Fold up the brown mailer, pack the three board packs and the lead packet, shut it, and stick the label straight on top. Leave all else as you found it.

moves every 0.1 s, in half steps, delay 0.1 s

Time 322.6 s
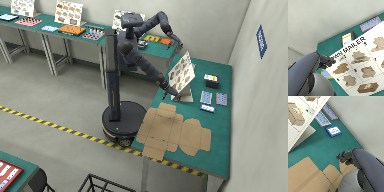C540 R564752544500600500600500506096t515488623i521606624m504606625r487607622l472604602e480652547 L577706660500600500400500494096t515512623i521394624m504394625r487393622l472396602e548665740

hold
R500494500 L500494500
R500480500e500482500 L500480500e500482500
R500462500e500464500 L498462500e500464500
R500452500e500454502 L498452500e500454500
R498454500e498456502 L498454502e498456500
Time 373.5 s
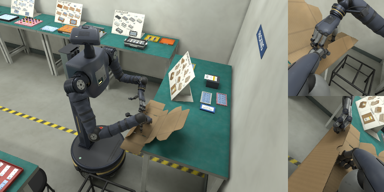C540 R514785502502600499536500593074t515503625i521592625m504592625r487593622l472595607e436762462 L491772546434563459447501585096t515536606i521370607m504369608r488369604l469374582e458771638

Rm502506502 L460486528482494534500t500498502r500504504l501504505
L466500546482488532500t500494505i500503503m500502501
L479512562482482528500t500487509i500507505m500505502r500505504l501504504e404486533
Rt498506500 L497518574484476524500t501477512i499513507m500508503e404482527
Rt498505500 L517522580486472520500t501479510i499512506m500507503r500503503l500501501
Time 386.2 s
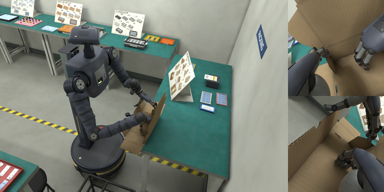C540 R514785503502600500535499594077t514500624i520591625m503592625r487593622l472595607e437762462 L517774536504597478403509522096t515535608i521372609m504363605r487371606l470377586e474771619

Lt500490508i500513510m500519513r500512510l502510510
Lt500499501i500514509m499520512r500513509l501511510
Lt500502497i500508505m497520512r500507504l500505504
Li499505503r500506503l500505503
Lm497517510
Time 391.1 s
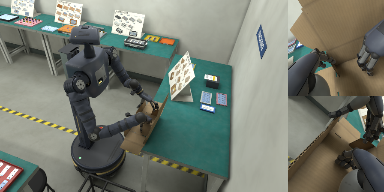C540 R514785503502600500535499594077t514500624i520591625m503592625r487593622l472595607e437762462 L520772535505597477403511522096t514529612i521395624m506373612r487389619l472392600e476771617

L504520494
hold
hold
hold
R482498482502508506500 L504518496
R466470470506520506500
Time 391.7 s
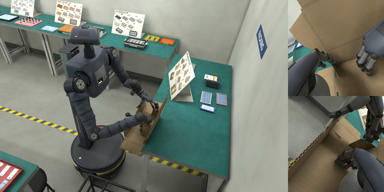C540 R514785503501600500536500593077t513501624i520592625m503593625r487593622l472595607e435763461 L520772534506597477403511522096t514529612i521395624m506372612r487389619l472392600e476771617

R466458458512528506500t501500500m501499500
R471468450516530506500
R480482456514526506500
R492494476508514504500m500501500
hold
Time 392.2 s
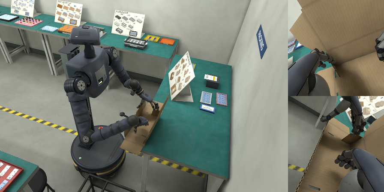C540 R506777492497599511557493582075t515501625i521592625m504592625r487593622l472595607e425763456 L520772534505597477403511523096t513529612i521394624m506372612r487389619l472392600e476771617

hold
R502502500500500500500 L502502500500500500500
hold
hold
hold
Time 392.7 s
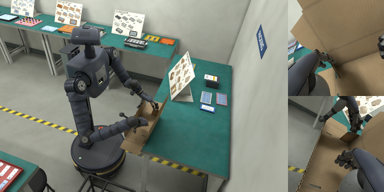C540 R506777492497599511557492582076t515501625i521592625m504593625r487593622l472595607e425763456 L521772534507597476403512523096t514529612i521395624m505376614r487389619l472392600e476771617

hold
hold
R494494482504510504500 L500516500504500508500
R484488466510520506500 L498524500504500514500
R480488456516526506500 L498524500
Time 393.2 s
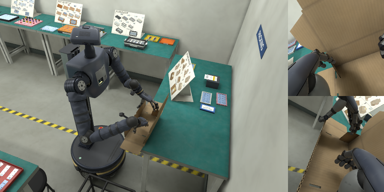C540 R505776490496599513561492578076t515501625i521592625m504593625r487593622l472595607e422763455 L520772534505597477403511523096t514528612i521394624m506374613r487389620l472392600e476771617

R482490454518530506500 L500524500504500510500
R488496458518532508500
R492500464518532508500
R494502466518532508500
R492502466518532508500
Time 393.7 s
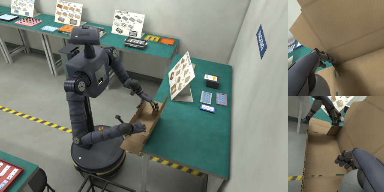C540 R500774479497595531582485556076t515501625i521592625m504593625r487593622l472595607e411764454 L520772534505597477403510523096t514528612i522394623m506372612r487389619l472392600e476771617

R492502466518534508500
R492502466518534508500
R494502466518532508500e474510516
R494502468518532508500e476512518
R496504470516532508500e476510518
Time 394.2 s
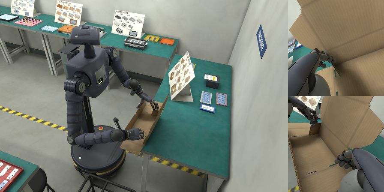C540 R498773472502589546595484528076t515501625i521592625m504593625r487593622l472595607e405766456 L520772534505597477403510523096t514528612i522394623m506372612r487389619l472392600e476771617

R500506470516532506500
R502508474518532506500
R504512476518532508500
R506512476518532508500
R508512476518532508500
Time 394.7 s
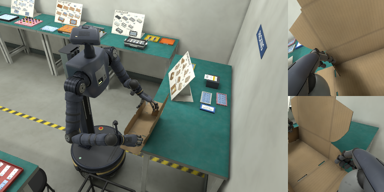C540 R497774465512581558599488495076t515501625i521592625m504593625r487593622l472595607e399769462 L520772534505597477403510523096t515528612i522394623m506372612r487389619l472392600e476771617

R516510478516532508500
R528508482516532506500
R544508494514526506500
R554508509512520506500
R544506530506512504500
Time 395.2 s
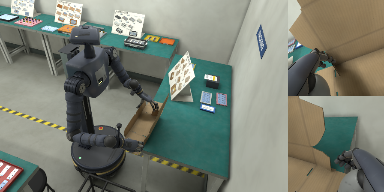C540 R505776461526572565593499465076t515501625i521592625m504593625r487593622l472595607e403772468 L520772534505597477403510522096t515528612i522394623m506372612r487389619l472392600e476771617

R524504548
R494502548496502500500
R470504542494500502500e468510532
R470506546492500504500
R481506554492500504500
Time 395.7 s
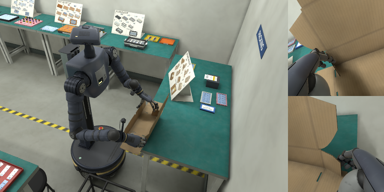C540 R506777471527572563592500461076t515501625i521593625m504593625r487593622l472595607e401774474 L520772534505597477403511523096t515528612i522394623m506372612r487389619l472392600e476771617

R497506558490498506500
R511506558490498506500
R525506556490500506500i501498501
R533508552490500506500
R544506548490498506500e538502498
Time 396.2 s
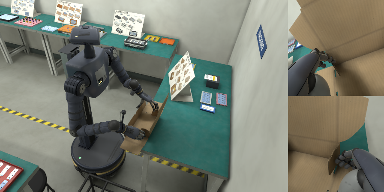C540 R506778487524580555592500460076t515501625i521592626m504593625r487593622l472595607e402776482 L520772534505597477403510523096t514528612i522394623m506372612r487389619l472392600e476771617

R542506534492498504500i501500500e536498484
R514500492e508494476
R480494454e478490466
R465490434
R465490430i499501499
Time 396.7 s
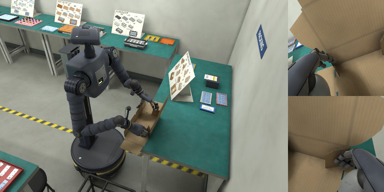C540 R508778486522583552592500461075t515501625i522591626m504592625r487593622l472595607e402774475 L520772534505597477403510523096t515529612i522394623m506372611r487389619l472392600e476771617

R469490430
R473490436
R486494460i500501500
R498500486
hold
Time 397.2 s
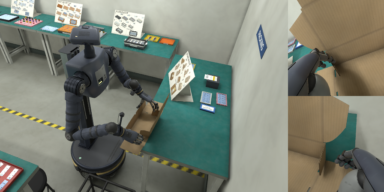C540 R500775472522583552592500461076t515501625i521592625m504593625r487593622l472595607e397771468 L520772534505597477403510522096t515529612i522394623m506372611r487389619l472392600e476771617

hold
hold
R504502498
R506504498
R506506498
hold
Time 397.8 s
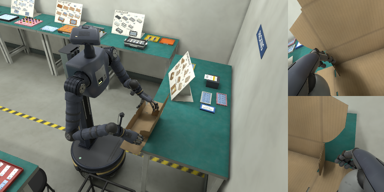C540 R501775472522583552592500461076t515501625i521593625m504593625r487593622l472595607e397771468 L520772534505597477403510523096t515529612i522394623m506372611r487389619l472392600e476771617

hold
R474502480
R446502465
R436502485
R446504515
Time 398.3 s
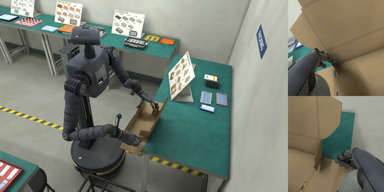C540 R493775467522583552592500461076t515501625i521593625m504593625r487593622l472595607e387769467 L520772534505597477403510523096t515529612i522394623m506372611r487389619l472392600e476771617

R480504536
R514506542e512514526
R536506534
R546504520
R552504507
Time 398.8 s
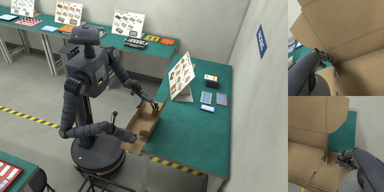C540 R491776476522583552592500461076t515501625i521593625m504593625r487593622l472595607e387771472 L520772534505597477403510523096t515529612i522394623m506372611r487389619l472392600e476771617

R554504501
R552506511
R550508527
R542508538t501503500
R532506544
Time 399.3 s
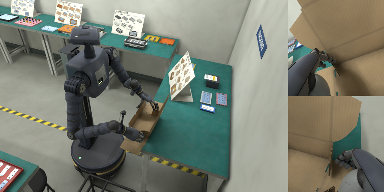C540 R505777480521583552592500461078t514500624i521593625m504593625r487593622l472595607e402774473 L520772534505597477403510522096t515528612i522394623m506372611r487389619l472392600e476771617

R521508550t502502500
R515508554
R509506556
R502504548
R492500502
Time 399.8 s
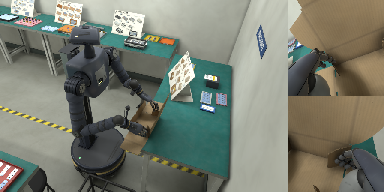C540 R509778494522583552592500461074t515503624i521592625m504593625r487593622l472595607e404776481 L520772534505597477403510523096t515528612i522394623m506372611r487389619l472392600e476771617

R485494450i501500501
R477490426t501498501
R471488428t501498500
R461486438t500499500
R455488450t499500500e456486478
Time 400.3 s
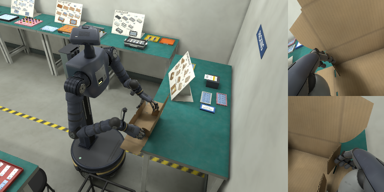C540 R502776481522583552592500461076t516501625i522592626m504593625r487593622l472595607e397773471 L520772534505597477403510522096t515528612i522394623m506372611r487389619l472392600e476771617

R470494470t499500500i499500499
R492498488
hold
hold
R474504494510508494500t500499500i500501500 L500522498504496512500
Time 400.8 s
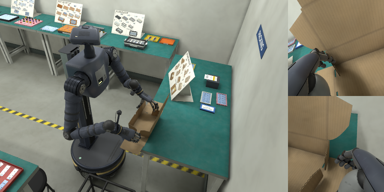C540 R496774476522583552592500461076t515501625i521592625m504593625r487593622l472595607e393772470 L520772534505597477403510523096t515528612i522394623m506372611r487389619l472392600e476771617

R446504489522516488500t500498500i500502500m500501500r500501500l500501500 L498524496504494512500
R434502489528518486500 L496524496504492510500
R436502489528516486500m500502500 L496524496504492510500
R442506489528516484500r500501500e425486567 L498524496504494512500
R446508491528514482500l500502499e435484571 L500524496504496512500t502498502i500502501
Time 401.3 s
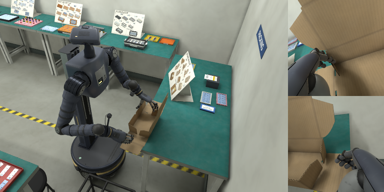C540 R482774474538567564586499449080t515499625i521594625m504594625r487594622l472594607e371769485 L519772533506597477402510517096t513528612i521394623m507371611r487389619l472392600e474772614

R450510493528512480500e443480565 Lt502497502
R454512494528512480500t500499500i500501500e443472549 L502522500t501500500i499501500
R456514494526512480500e444466537 Lt500498501i499503501m497512507r500502501l500502501
R454514496526512480500e450466533 Lt500498502i499504502m497513508r500503502l500503502
R454514496528512480500e460470536 Lt500497502
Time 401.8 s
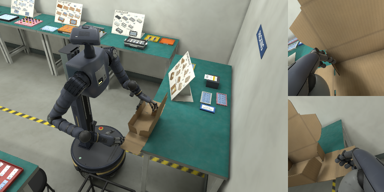C540 R468775472557540572579498439081t515499625i521595625m504595625r487595622l473594608e355762498 L519773533507597477402511516096t515524615i522395624m507371611r488391620l472394601e474772614

R458516496526512480500e472476534 Lt500494503i499507502m497516509r500503501l500502501
R470534494520508484500e484484520 Lt500493503i499507502r500504500l500502502
R482556492514506490500i500499500r500499500l499501500e494494498 Lt501492503i499506502m497516509l500502501
R494580490510502494500t500505501i500496501m500498500e502504476 Lt501493502i499505501m497515508r500502500l500502501
R510590486t500503500i500498500r500498500e512512458 Lt501493502i499505501m497514507r500502500
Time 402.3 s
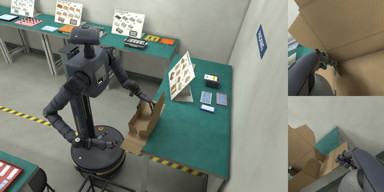C540 R459784470567518572573500432081t515499625i521594625m504595625r487594622l473594607e352758501 L518772533508597477402511515096t515515620i521404627m507378615r488396621l473399604e474772614

R548564478500500502500t500508501i500496501m500498500e533524448 Lt500493502i500503500m497512506l499499500
R576528475t500518500i500491500m500495500e545532450 Lt500493502i500502500m497512506
R558508483t499500500i500499500m500499500e532520468 Lt500493502i500502499m498513506r500501500
Rt500493499i500504499m500501500e510506488 Lt500493502i499500499
Rt500489499 Lt500492502i499500499m497513506r500501500l500501500
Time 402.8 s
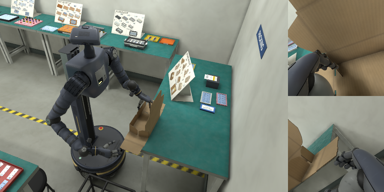C540 R470795466567517572573500432065t515509625i521588626m504591625r487593622l472595607e359764491 L519772533508597477402511515095t515508622i521414629m507381617r488398621l472399604e474772614

R502500500 Lt500491501i500499498m496514506r500501500
Lt500491501i500499498m496515506r500502500l500501501
Lt500489502i500501499m496517507
R506482498500498500500t500502500i500498500m500499500r500499500l500499501 Lt500481504i500510497m496526508r500507500l500505503
R508448498500492500500t500507501i500495501m500498500 Lt500476504i500511497m496527508r500510500l501509504
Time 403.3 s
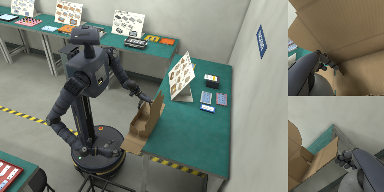C540 R470794466567517572573500432076t515501625i521592625m504592625r487593622l472595607e359763490 L518772533508597477402511516092t515505623i520417628m508380618r488400621l472400605e474772614

R512424498498486502500t500503500i500497500m500499500r500498500l500498501 Lt500475504i500508498
R516418502498484502500t500510500i500494500m500497500 Lt500470503i500506499m497531507r500507500l500507502
R524418510496482504500t501517499i501491500m500494500r500497500l500499500e485464426 Lt501469502i500505499m498532506r500505500
R532420520494482506500t501522498i501488500m500492499e493460414 Lt502468502i500505499m498532506
R528434524494484504500t499492500i501504500m500501500e499464426 L508508496500500506500t501520496i501473501m499500501r500490500l500491497
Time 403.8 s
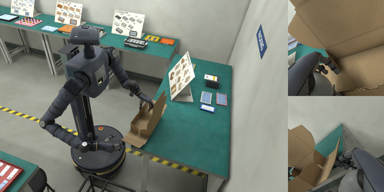C540 R473774468556521580582500443052t516518625i520582626m504587625r487590622l472591608e354754472 L518775533504598479402507516045t515479628i520431624m505408625r488413621l472412609e474772614

R512458518496490502500t499484500i501509500m500503500l500499501e504478454 L500494498500500500500l500490497
R502482508i501510499l500498501 L498494500t499523497m500494500
R502496502i500505499l500499500
Ri500503500l500501500
Ri500501500
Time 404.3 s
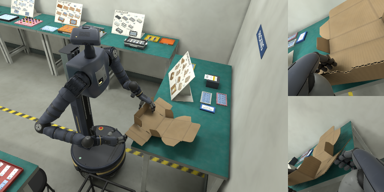C540 R476766471551524583585500448068t515506624i521590625m504588625r487589622l473589609e354751466 L519775533503598479401507516084t515503625i521404625m504404626r488403621l473403606e474772613

hold
R498498502i500499500 L500498500
R498494502i500499500 L498496502498500496500
R498494502498498500500i500498501 L498494502498500494500t500504500i500495500m500495500r500496500l499496498
R498496502 L500494502500500494500
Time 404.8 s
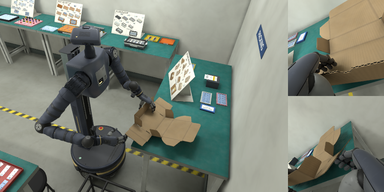C540 R476766471551524583585500448069t515505624i521590625m504588625r487589622l472591609e354751465 L519774533505597478402508516086t515504625i521403625m504403626r488402621l473403606e474772614

L504494500500500494500t500505500i500495500m500495500r500495500l500495497
Ri501499500 L504494498498500494500t500504499i500496499m500495500r500494500l500494497
Ri501499500 L504494498498500494500t500505498i500496498m500494499r500494500l499493496
L504494500500500494500t500507497i500494497m500493498r500493498l499492495
Ri500499500 L504492500500500494500t500504498i500495497m500496498r500497499l500496497
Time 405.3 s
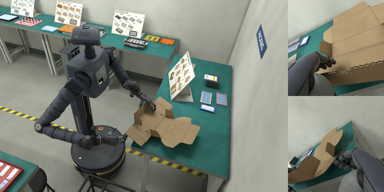C540 R476765471550524583586500449068t515505624i521588626m504588625r487589622l472591609e354751465 L520772533510597478402514516096t515511623i521397625m504394625r488393621l472396603e474772614

L504494498t500508496i500486494m500493496r500493496l500494496
L502496498500500496500i500487494
L502498500i500491495
Ri500500499 Li500497498l499497497
L500500500
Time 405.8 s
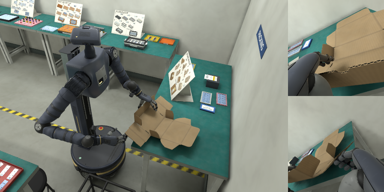C540 R476765471550524583586500449067t515505624i521587626m504588625r487589622l472591609e354751465 L521771533513597478403517516096t515520619i521386621m504386621r488385617l472390599e475772614

hold
Ri500501500 Ll499497497
Ri500501500
R498498502 L498498502
R496498502 L496498502
Ri500501501
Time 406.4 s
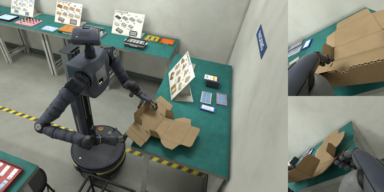C540 R475765471550524583586500448068t515505624i521588625m504588625r487589622l472591609e354750465 L521771533513597478403517516096t515520619i521387621m504385621r488385617l472391599e475772614

hold
R500498500
hold
R490492488t500503500i500501500m500499500r500498500l500498501 L498478504t500497501i500504501r500504503l500501501
R472480464t500511500i500496500m500497500 L496442508t500492503i500507502m500502501
R474470454500496500500t501518499i500492500m500495500r500497500l500497500 L500420512496500500500t500485504i500510503m500504501r500505503l500502501
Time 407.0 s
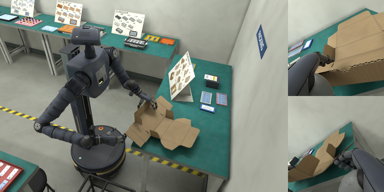C540 R472763468550525583586500448063t515509624i521588626m504587625r487588622l473589609e352749466 L520765534513597478403517516096t515517620i521394624m504386621r488388619l472392600e477771612

R496464460498488500500t502526496i500486499m500492499l500498500 L506422516492500500500t500477505i500510502m500507502r500503501
R528462474496480498500t501515498m500493499r500497500l500498499 L518432522490502502500t500489503i500501500m500504501r500501500e532484492
R558458489494470498500t499486501i500503500m500501500l499502499 L528440526484502504500t500511498i501487495m500500501l499499500e528486504
R574456505492468500500t498481502i500506500m500502501r500497500l499501499 L534448528482502506500r500499499
R574454517488470502500l499502498 L538456524486504506500t500512497
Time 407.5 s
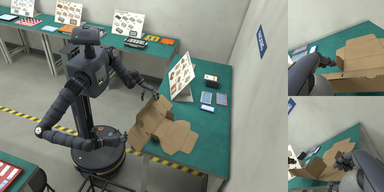C540 R481752463532528591595497467050t515516624i521581625m504582625r488584622l474583611e366746448 L525747539511593466402516515096t515512622i521397625m504390623r488390620l472392600e484768610

R566456537482478504500t500496500i501500500m500499500r500498500l499501498 L546468516492506510500i500493497
R559456563476486506500i500499500m500499500l500498499e563440425 L558482507500506514500r500499500
R555458583470492506500t500504500r500498500l499499499e565430429 L564494501504506518500
R553460589470494506500t500509500i500497500m500499500e577456449 L566498499506504518500l500499499
R549462585470496506500t500503500i500498500r500498500e590494473 L562496501506504516500
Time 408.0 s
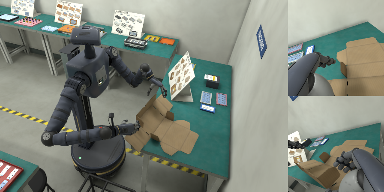C540 R496742479517549585598497483050t515516624i521580625m504581625r488581622l472582609e387733429 L540742541496594465402503520096t515516621i521394624m504390623r488389619l471392600e494761607

R545468580470498506500t501508500i500494500m500496500e600514489 L552496501504504514500
R535480574470504508500t500497500i500499500m500497500r500498500l500499500 L534498500502502510500
R523496564472514510500 L516498500
R517506558472520510500t500496500i500501500m500499500r500498500l500498500 L502498500500500500500
R515508554472522510500
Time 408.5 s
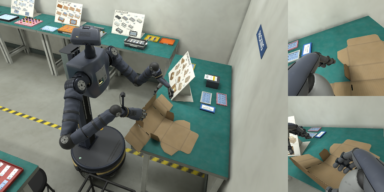C540 R505739497516572567597500476047t515516624i521578625m504578625r488578622l472581609e412738429 L548741541488594467403495522096t515516621i521394624m504390623r488389619l471391599e499757604

R517508554472522510500t500503500i500499500r500498500l500498500
R517508554472520510500t500510499i500495500m500498500
R517508554472520510500t500503500i500498500m500499500r500498500l500498500
R515510554472520512500t501510498i500494499m500496499
R512508542478516510500t500496501i500501500m500499500
